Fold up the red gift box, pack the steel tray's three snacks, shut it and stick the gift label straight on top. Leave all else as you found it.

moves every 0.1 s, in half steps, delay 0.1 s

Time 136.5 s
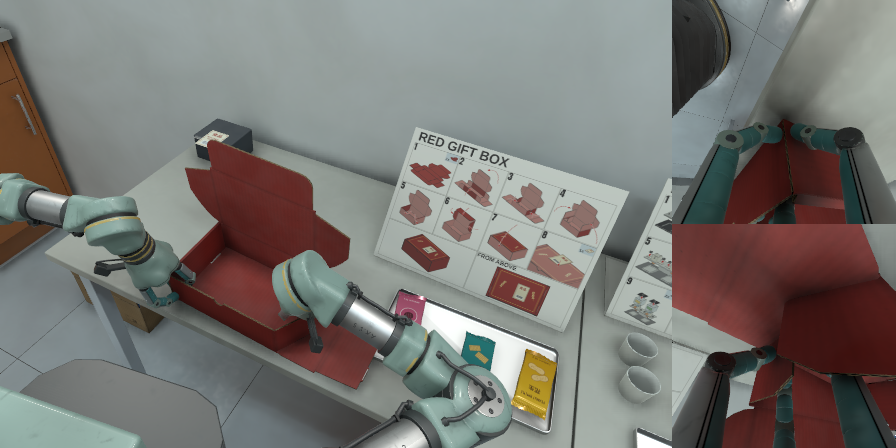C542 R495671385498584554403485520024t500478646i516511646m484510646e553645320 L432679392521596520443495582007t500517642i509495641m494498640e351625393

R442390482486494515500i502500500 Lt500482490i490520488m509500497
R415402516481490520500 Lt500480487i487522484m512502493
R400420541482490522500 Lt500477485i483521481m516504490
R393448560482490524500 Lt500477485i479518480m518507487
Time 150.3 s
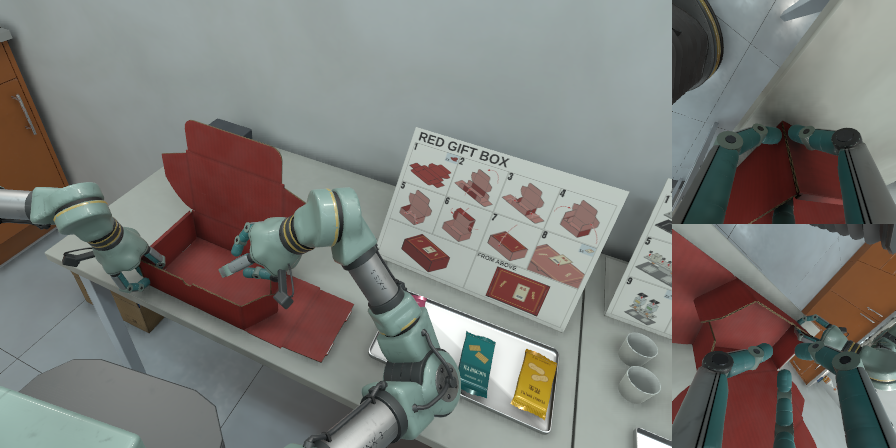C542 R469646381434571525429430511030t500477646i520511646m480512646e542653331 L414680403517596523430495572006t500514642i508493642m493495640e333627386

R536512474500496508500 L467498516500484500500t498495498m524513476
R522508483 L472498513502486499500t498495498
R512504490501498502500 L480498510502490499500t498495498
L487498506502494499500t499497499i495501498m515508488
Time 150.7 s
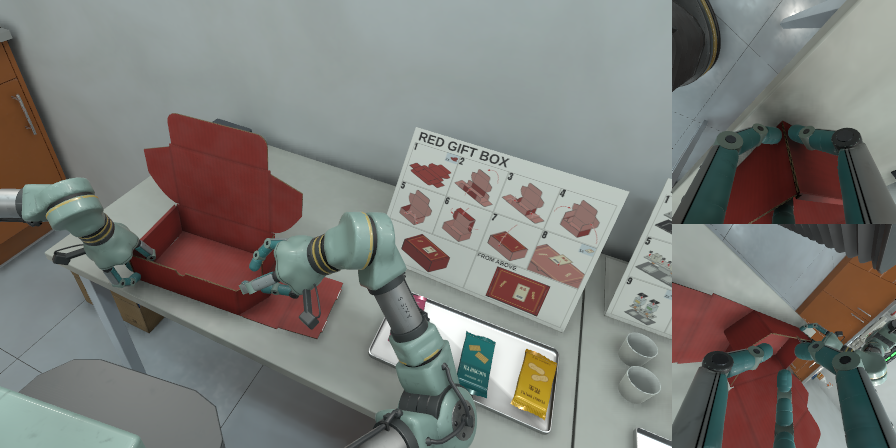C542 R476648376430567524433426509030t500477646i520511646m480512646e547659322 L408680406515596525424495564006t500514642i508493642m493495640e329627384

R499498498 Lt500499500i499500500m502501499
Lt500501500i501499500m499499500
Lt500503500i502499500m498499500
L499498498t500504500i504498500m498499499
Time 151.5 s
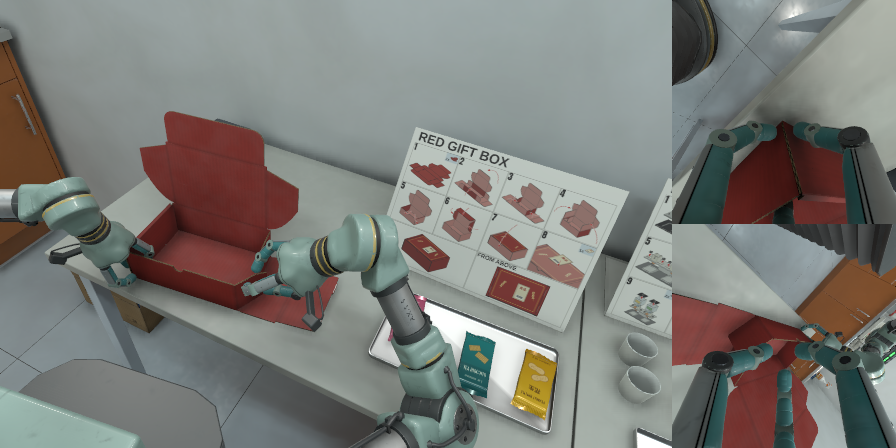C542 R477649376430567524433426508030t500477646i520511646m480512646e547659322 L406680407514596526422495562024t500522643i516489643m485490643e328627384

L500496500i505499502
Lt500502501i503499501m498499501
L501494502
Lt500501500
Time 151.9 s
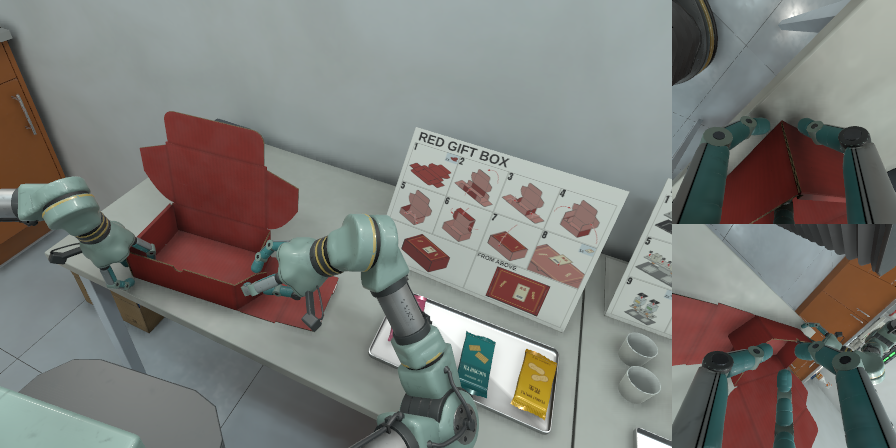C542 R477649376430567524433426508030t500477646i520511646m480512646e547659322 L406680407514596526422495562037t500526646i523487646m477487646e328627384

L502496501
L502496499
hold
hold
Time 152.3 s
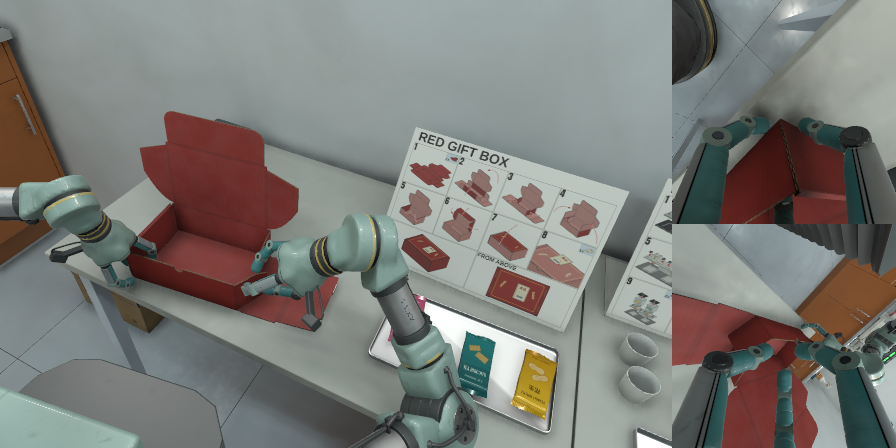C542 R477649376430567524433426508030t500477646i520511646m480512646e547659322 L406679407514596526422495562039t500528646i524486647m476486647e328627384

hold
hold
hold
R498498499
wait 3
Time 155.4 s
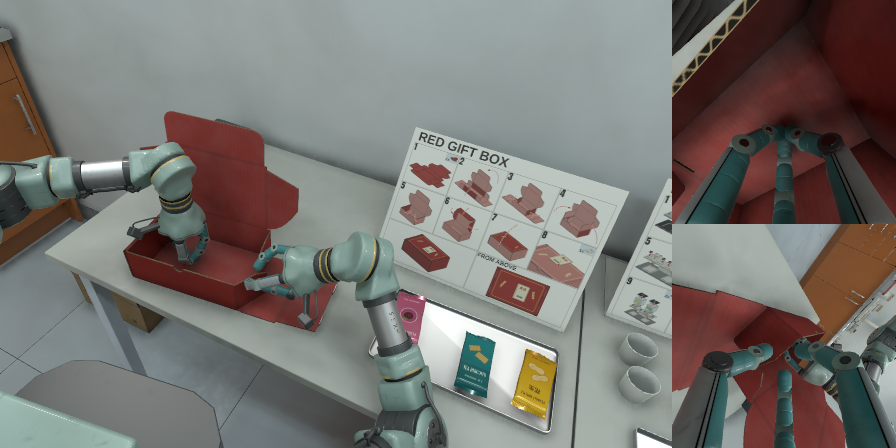C542 R474664390421555527446417512030t500477646i520511646m480512646e540673321 L432682419500600501411500545000t500508647i505498647m493497647e366624395

R461502556 Lt500484491i480510486m521511486
R500504508498500501500 L500504506498500501500t500473482i468517471m533517471 B500500500
R504504505 Lt500468476i462520461m538520461 B500500500
hold
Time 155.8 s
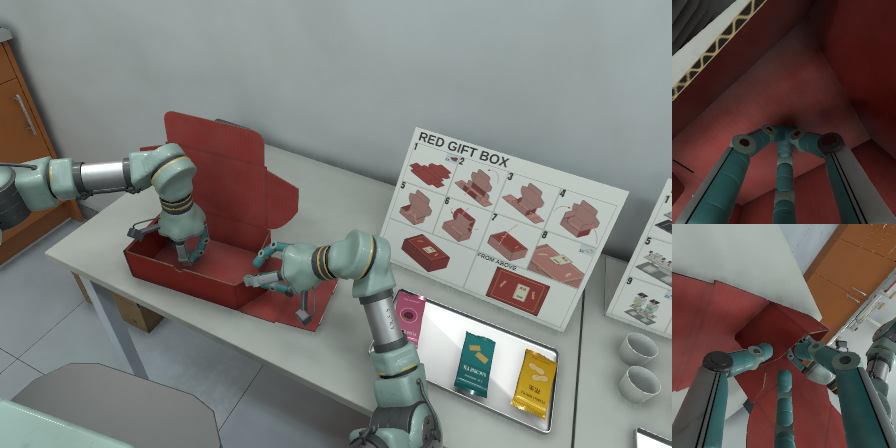C542 R473665393421555528447417513030t500477646i520511646m480512646e538673323 L432682418500600501411500545000t500507646i505498647m495498646e367624395

Lm537520462
Li463521462
R503500501
R501500496 Li464521462m536521462
R496500489 Lt500471478i465521462
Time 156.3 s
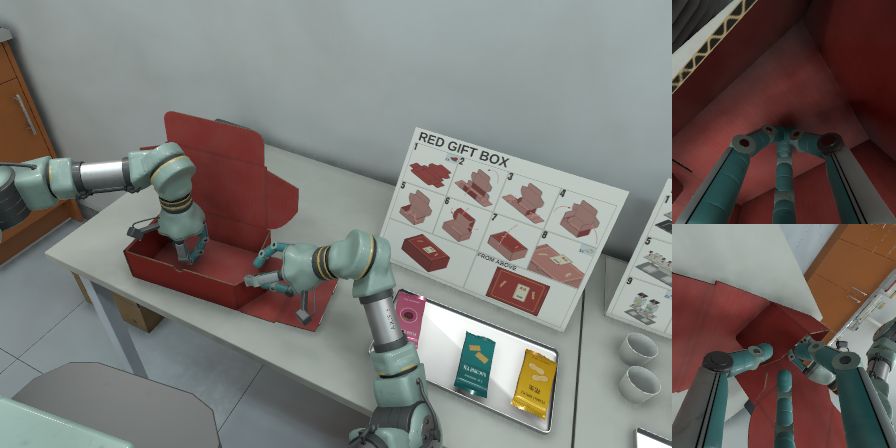C542 R474665393421555527447417514030t500477646i520511646m480512646e538673323 L432682419500600501411500545000t500506646i505498646m495498646e367624395

R495502485 Lt500472477m535521462
R498504486 Li466521462m534520462
R507502502 Lt500475480i469519467m531519467
Re516480497 Lt500481486i475516476m525516476
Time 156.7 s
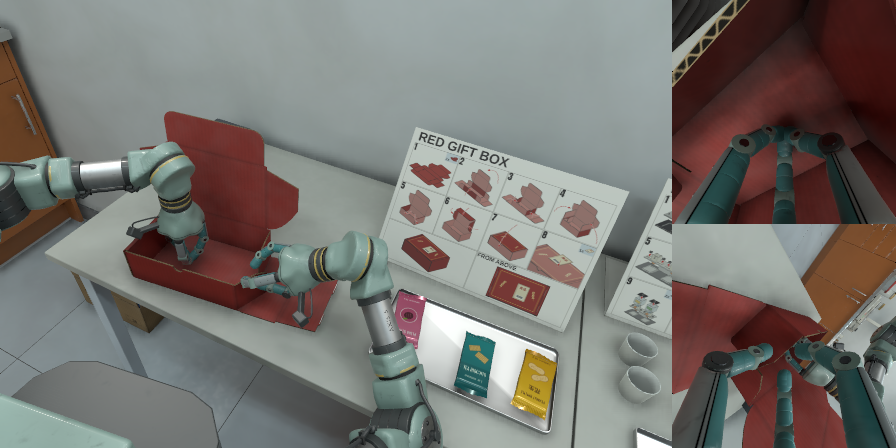C542 R472665392421555528446417513030t500477646i520511646m480512646e538673322 L432682419501600501410500545000t500507645i505498646m495498646e367624395

Re533460492 Lt500487490i482511484m518512484
Re545446484 Lt500485490i480511484m520512484
R496494495502500499500e543444485 Lt500473481i468517469m531517469
Re540442486 Lt500503502i501498502m499498502
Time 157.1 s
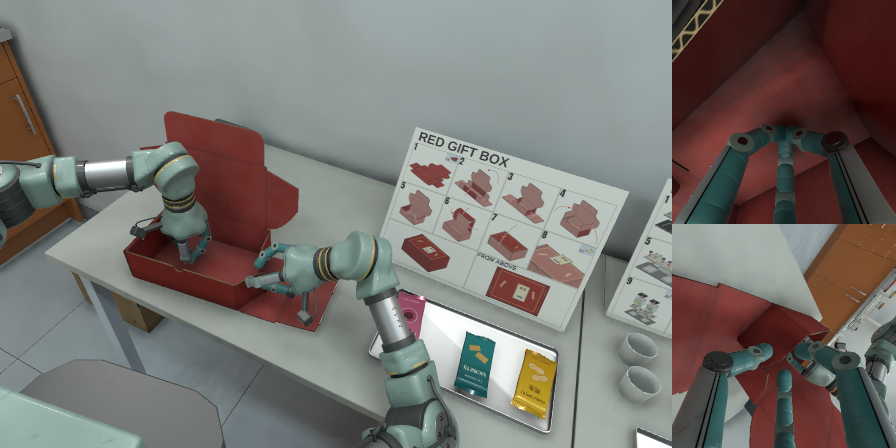C542 R474666393421555527447416514030t500477646i520511646m480512646e543668321 L433682420500600500410500544000t500509645i505500645m495500645e366624395

Re536440489 Lt500501502i500498502m500498502
Re532438490 Lt500500501
Re527438494 Lt500497500
Re524438495 L499504498500500500500t500496500i498500500m502500500
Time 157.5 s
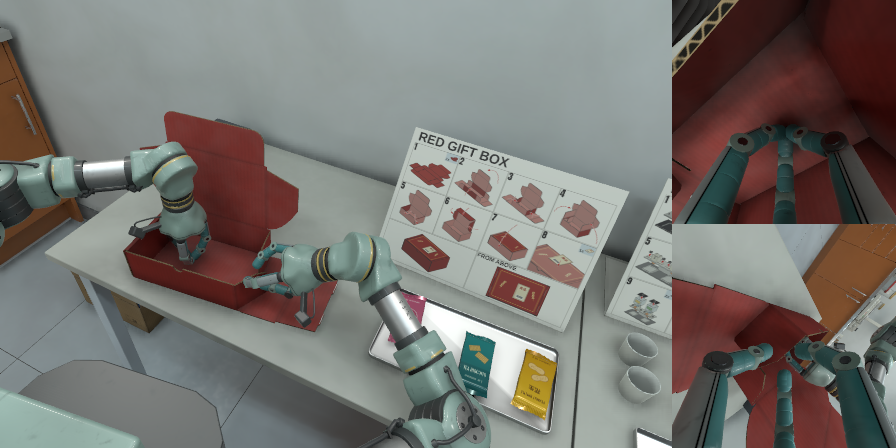C542 R473665392421555527447416513030t500477646i520511646m480512646e551657318 L432682420500600501410500545000t500510647i506498647m493498647e366624395

Re520440496 Lt500495500
Re516438499 Lt500496498i496501498m504501498
Re513440500 Lt500484491i480511486m520511486
Re511438501 Lt500473481i467518470m533518470
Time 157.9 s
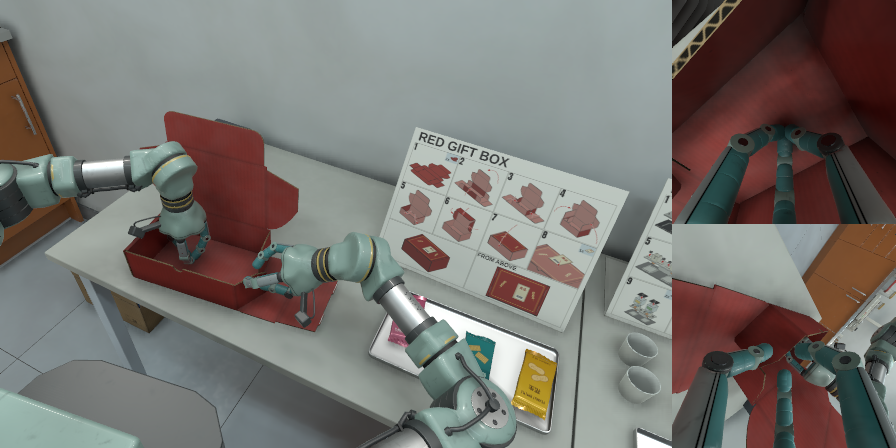C542 R473665392421555528447416513030t500477646i520511646m480512646e555645316 L432681420500600501410500544000t500509648i506497647m493497647e366623395

Re507440502 Lt500469477i462520462m538520462
Re505438503 Li463520462
hold
hold
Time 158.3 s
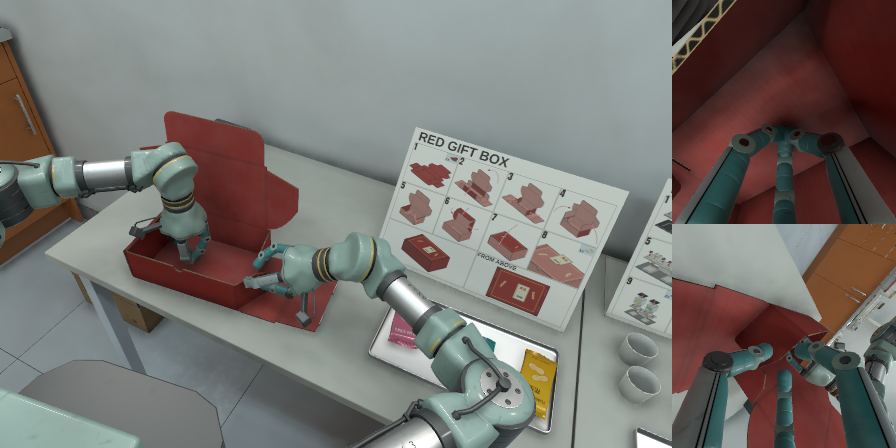C542 R473665392421555528447416513030t500477646i520511646m480512646e557634316 L433682420500600501410500544000t500507646i505498646m495498646e366624395

hold
hold
R499498503499500498500 L497510497
R498498507499498496500 L496516495
R497498509498498494500 L494524495498502501500
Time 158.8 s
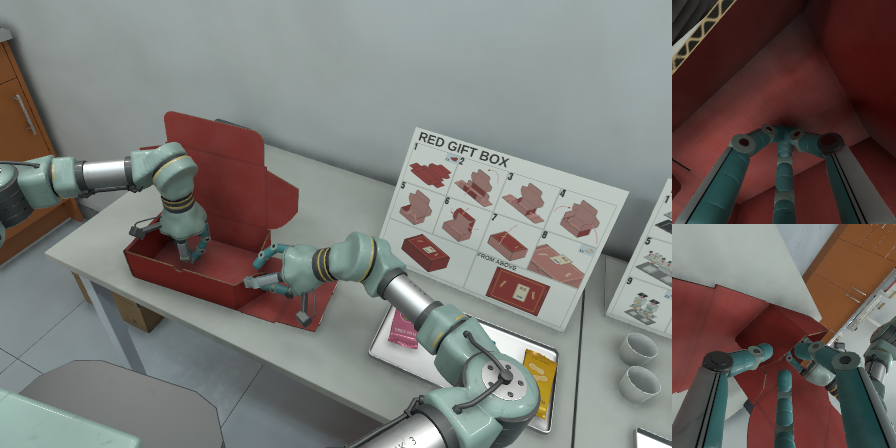C542 R474665392421555528447416513030t500477646i520511646m480512646e557631316 L433682420500600501410500544000t500507646i505498646m495498646e366624395

R493498513 L494530494496502501500
R489498518499500496500
R483498526 Li464520463
R478498530
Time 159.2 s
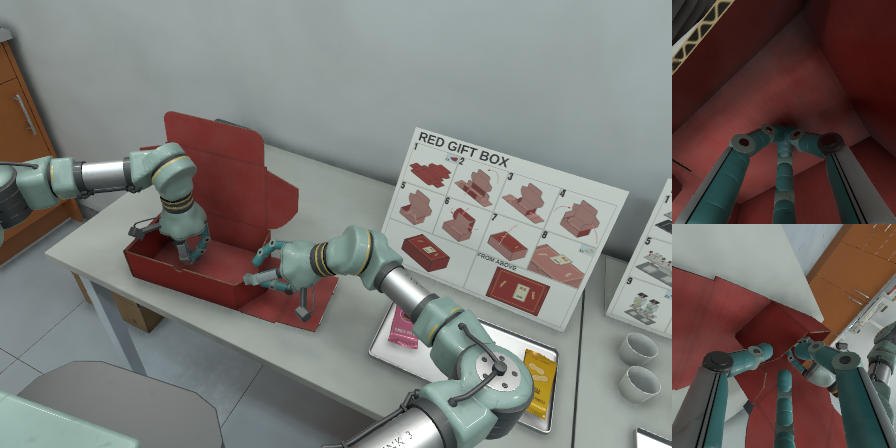C542 R473665394422557526444418514030t500477646i520511646m480512646e555630319 L433682419501600502411500545000t500507646i505498646m495498646e366624395

R475498527
R474498523
R472498519
R469498516
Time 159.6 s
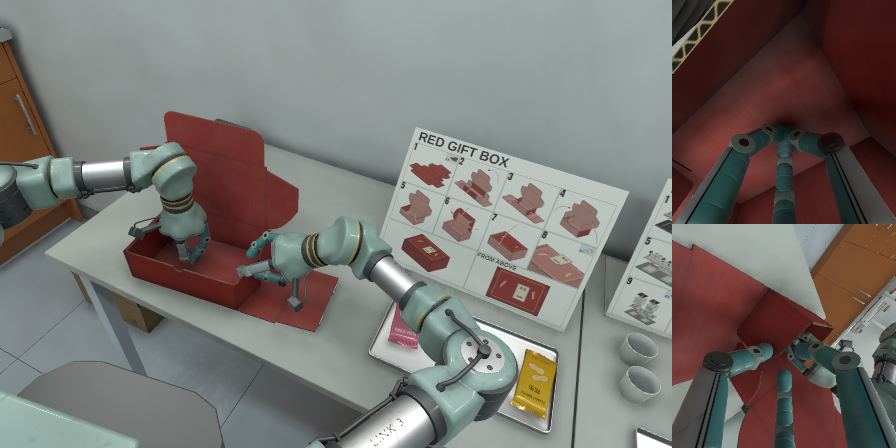C542 R469665399423558526444418514030t500477646i520511646m480512646e552630325 L433682419501600501411500545000t500507646i505498646m495498646e366624395

R470498511
R477498507
R489500504
hold
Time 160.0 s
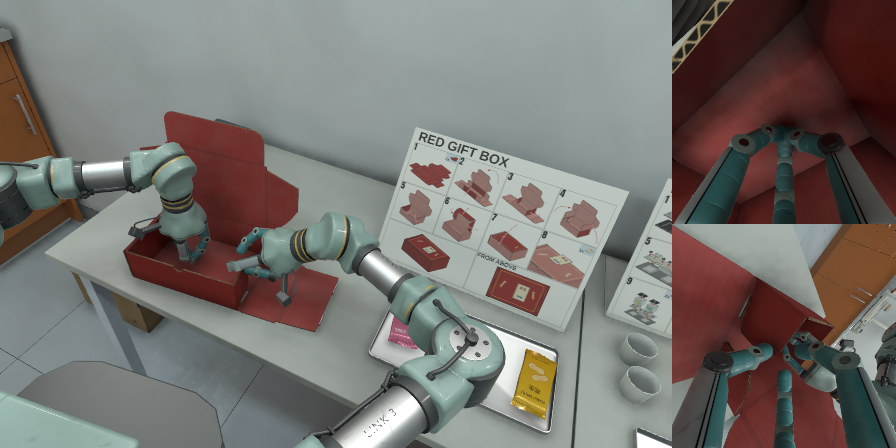C542 R464665402423558526444418514030t500477647i520511646m480512646e549629328 L433682419501600501411500545000t500507646i505498646m495498646e366624395

hold
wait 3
R496498501
R497500503
hold
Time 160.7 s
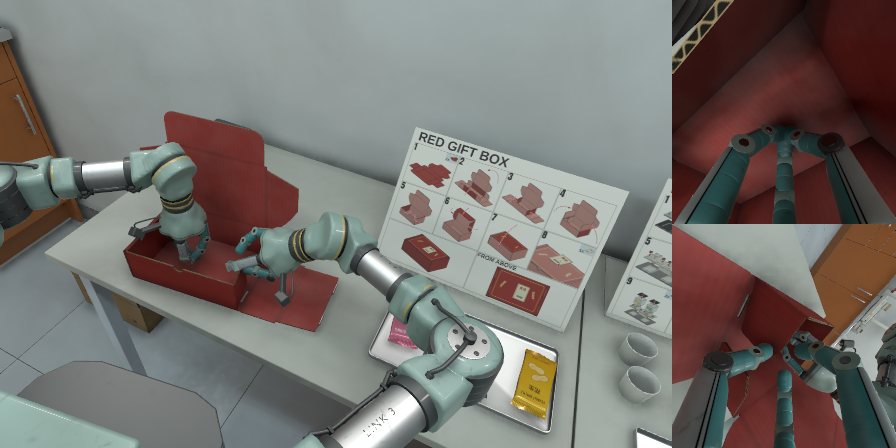C542 R464665402423558526444418514030t500477646i520511646m480512646e549630328 L433682419501600501411500545000t500507646i505498646m495498646e366624395

hold
hold
R478498503
R459498502
R445498498
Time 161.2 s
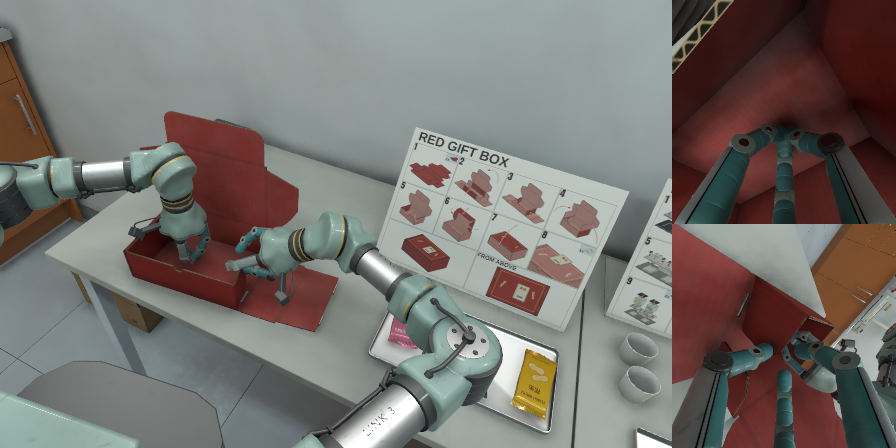C542 R463665402423558527444418514030t500477646i520511646m480512646e548630329 L433682419501600501411500545000t500507646i505498646m495498646e366624395

R445498492
R451498484
R458498479e493488511
R468498477e495490506
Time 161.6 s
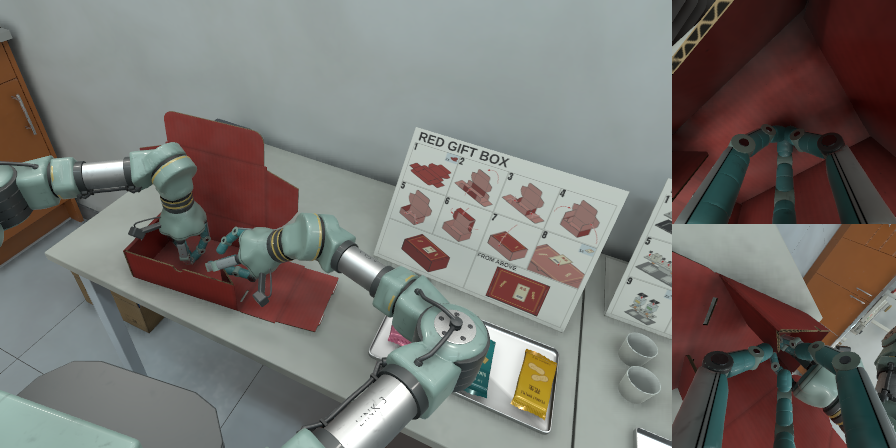C542 R454665401423558526444418514030t500477647i520511646m480512646e545628333 L433682419501600501411500545000t500507646i505498646m495498646e366624395

R475498479t500501500e497490503
R483498486e499498503
R495500497e499500503 Le502518499
R520498517
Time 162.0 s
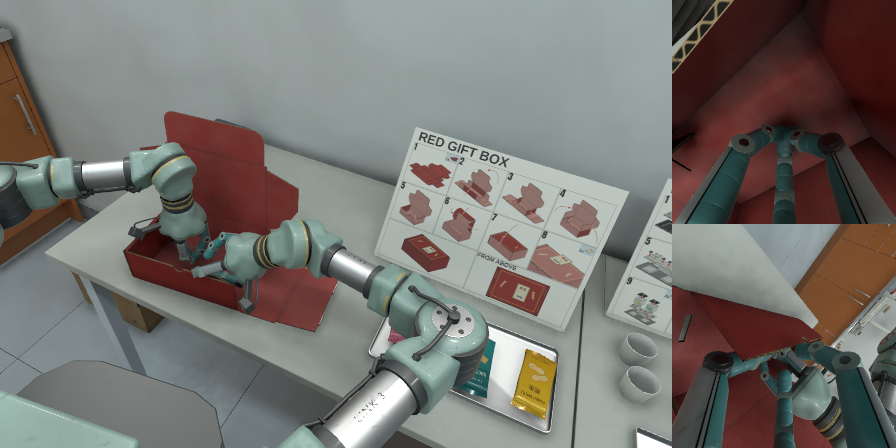C542 R449665397423558527444418514030t500477647i520511646m480512646e545626333 L433682419501600501411500545000t500507646i505498646m495498646e366624395

R547502531
R573500532
R584500516
R584498493
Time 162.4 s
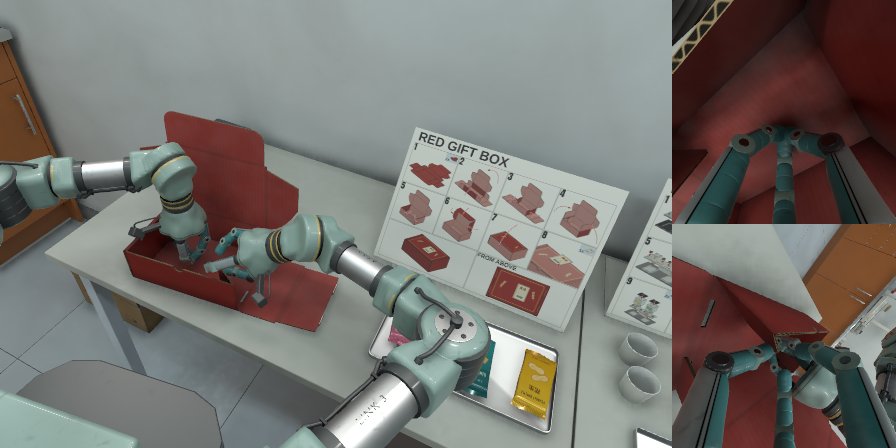C542 R456665401423558526444418514030t500477647i520511646m480512646e546628332 L433682419501600501411500545000t500507646i505498646m495498646e366624395

R582498475
R600498471498500501500
R624498474496502499500
R641500482496502499500t500499500
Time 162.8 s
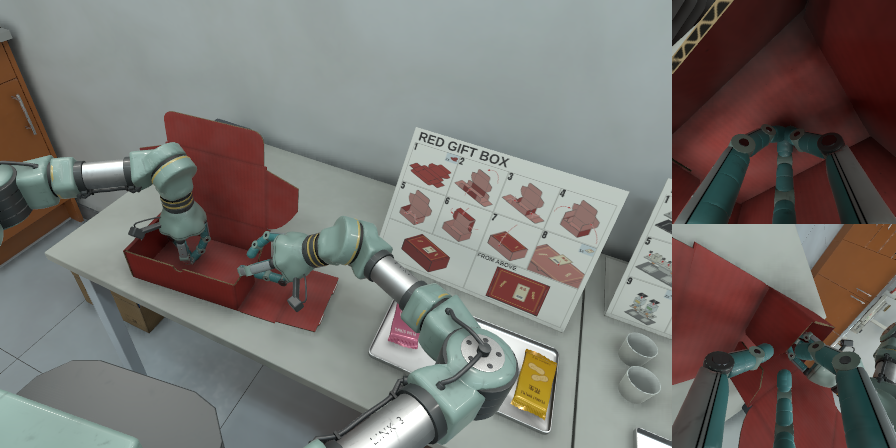C542 R472665399423558526444418514030t500477647i520511646m480512646e553629322 L433682419501600501411500545000t500507646i505498646m495498646e366624395

R641508484494502500500
R628524488494502500500
R610536489496502499500
R577544491497502499500
